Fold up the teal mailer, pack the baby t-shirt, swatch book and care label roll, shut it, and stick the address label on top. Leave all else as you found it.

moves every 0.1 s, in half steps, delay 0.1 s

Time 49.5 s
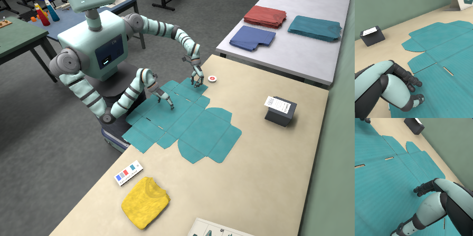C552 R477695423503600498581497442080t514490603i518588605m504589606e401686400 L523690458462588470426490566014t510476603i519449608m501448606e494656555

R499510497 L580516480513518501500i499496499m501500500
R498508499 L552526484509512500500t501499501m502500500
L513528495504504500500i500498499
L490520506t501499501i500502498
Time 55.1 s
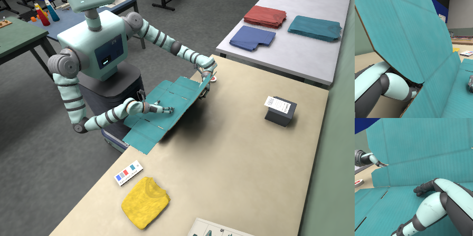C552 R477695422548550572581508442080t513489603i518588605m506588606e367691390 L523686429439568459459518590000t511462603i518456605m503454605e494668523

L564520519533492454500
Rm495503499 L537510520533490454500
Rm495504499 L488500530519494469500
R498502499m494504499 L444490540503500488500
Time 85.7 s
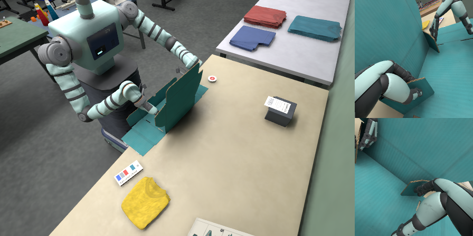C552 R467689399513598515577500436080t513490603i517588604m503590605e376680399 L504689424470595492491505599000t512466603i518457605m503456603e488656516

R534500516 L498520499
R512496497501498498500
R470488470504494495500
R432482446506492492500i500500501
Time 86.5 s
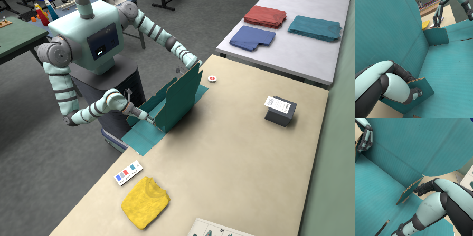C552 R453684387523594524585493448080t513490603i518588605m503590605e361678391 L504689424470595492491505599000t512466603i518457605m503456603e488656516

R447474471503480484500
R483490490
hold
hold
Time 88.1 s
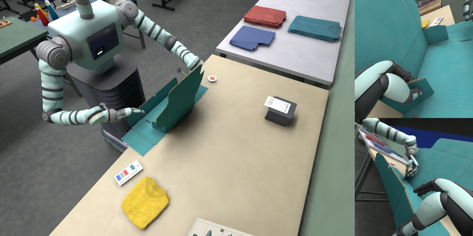C552 R441686396536586535591458508080t513490603i518588605m503590605e335676396 L504688424467594495492502600000t512466603i518457605m503456603e489655515

R588486473512516508500e584504476
R587488503511516510500e585506489
R584492533510514511500e582510505
R573494561508512511500e573514523
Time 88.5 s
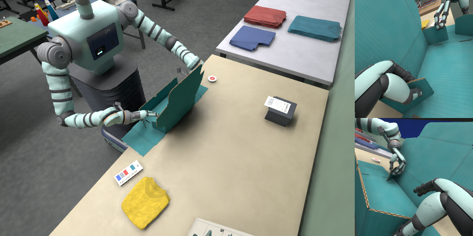C552 R460684394535585539593464495080t512488603i518588605m503590605e354678391 L504688424467594495492502600000t512466603i518457605m503456603e489655515

R552494569504508506500e551516533
R504484520504500491500t502502501
R459470456506492474500t502502501
R435464427507488466500e425488480
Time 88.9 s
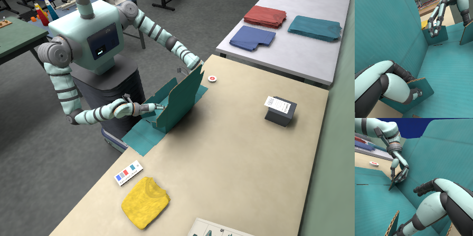C552 R466681401538583542592462491080t512490603i518588605m503590605e363680395 L504688424467594495492502600000t512466603i518457605m503456603e489655515

R427464421510488465500e429490491
R433480431520498476500
R441500441532510493500t500499500
R430512436542518500500
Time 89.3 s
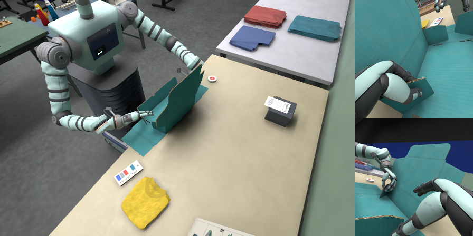C552 R451675386552568552583446489080t513490604i518588605m503590605e348678392 L504688424467594495492502600000t512466603i518457605m503456603e489655515

R415520427547520500500
R407530430543516498500
R405542438531510495500t499500500e456502532
R408558452511502490500e474506532
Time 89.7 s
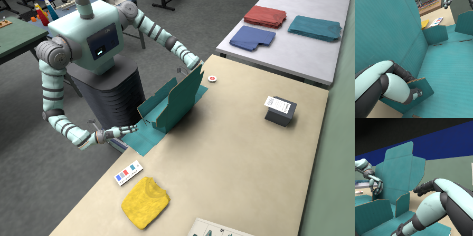C552 R435679374559551563580452464080t513489603i518588605m503590605e335677397 L504688424467594495492502600000t512466603i518457605m503456603e489655515

R415570464491494487500e490506522
R423582475473486483500
R432588481460480481500
R446580488457480484500
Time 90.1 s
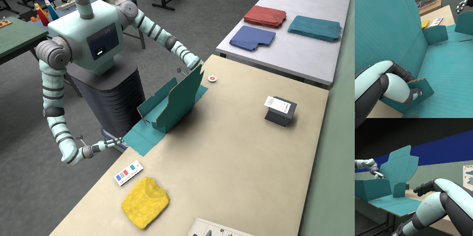C552 R414697365562548562575440472080t513489603i518588605m503590605e332678402 L504688424467594495492502600000t512466603i518457605m503456603e489655515

R460566492461482488500
R478540494477490493500
R495512497492496498500
hold
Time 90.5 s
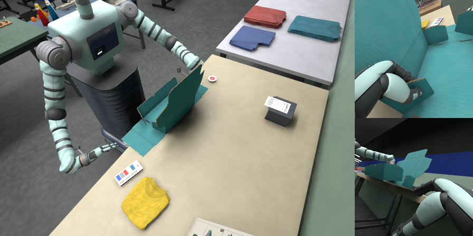C552 R406709363561556556571430494080t513489603i518588605m503590605e336678399 L504688424467594495492502600000t512466603i518457605m503456603e489655515

hold
R517530515
R532558531
R542544542
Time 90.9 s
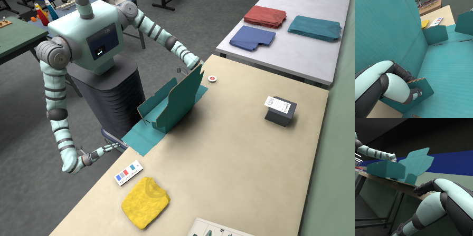C552 R409713366560556557571430495080t513489603i518588605m503590605e337679399 L504688424467594495492502600000t512466603i518457605m503456603e489655515

R542510546
R527460532
R513416515499500502500
R508400511498504508500
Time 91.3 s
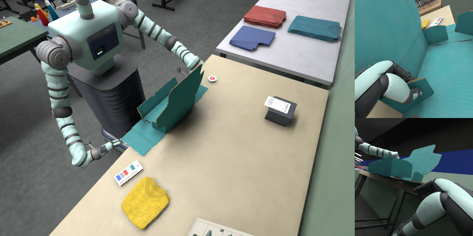C552 R415713373560557556571430495080t513489603i518588605m503590605e339682405 L504688424467594495492502600000t512466603i518457605m503456603e489655515

R512402512495508515500
R522406519494510517500
R532410526494510517500
R544416534493510519500e488490488
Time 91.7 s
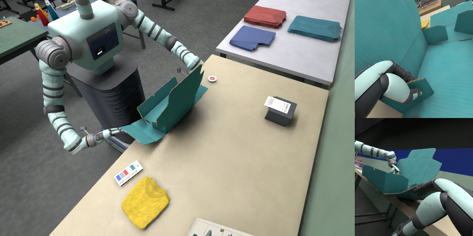C552 R419690377555566550579439493080t513489603i517586605m503590605e329679407 L504688424467594495492502600000t512466603i518457605m503456603e489655515

R551424542493510519500i500504499e501494483
R557436549492510516500i500505498
R560446555492510516500
R565454559493510519500e543502465
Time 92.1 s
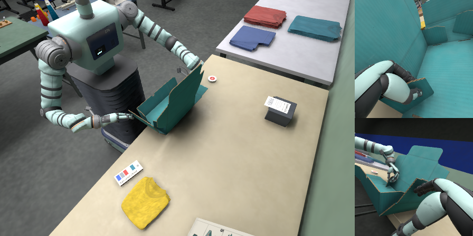C552 R430675387548577541587451490080t513490603i517588604m503590605e329677403 L504689424467594495492502600000t512466603i518457605m503456603e489655515

R565466559494510517500i501503499e560508471
R553484552494508508500e553516496
R540504546495506496500
R535524547500516480500
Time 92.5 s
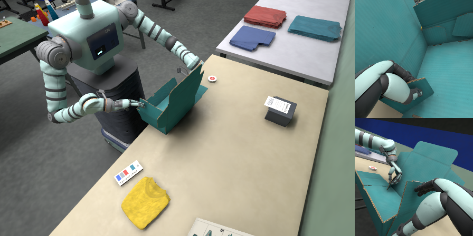C552 R442670399544583534590458486080t513490603i517591603m503590605e340678397 L504689424467594495492502600000t512466603i518457605m503456603e489655515

R532536548504526473500i502500500
R538532531503524488500
R548526507504514511500i502499500e547514522
R554524488502500528500m500499500e565500451
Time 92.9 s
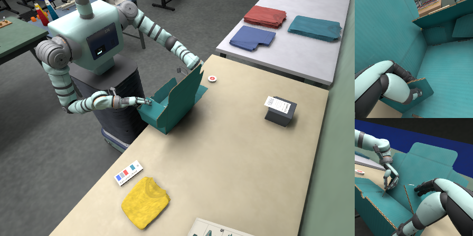C552 R451676407558577528581449472080t513490603i519591603m503590605e344687420 L504689424467594496492502600000t512466603i518457605m503456604e489655515

R550522477503492537500i499499500
R534520485503490541500i499499501
R515520496501492545500t500501500m500499501
R507520499503498546500
